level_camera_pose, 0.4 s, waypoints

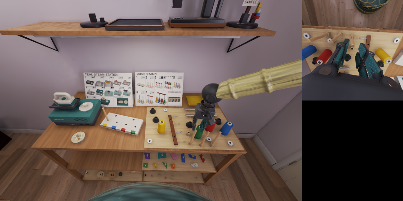R 262 537 395, -1 100 -1, -97 -1 26, 29. Base. Camera 742, 0 66 75, 100 0 0
R566634349499600499403499526029 B500500500

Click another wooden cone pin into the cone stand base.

R566649348500600499403500526029
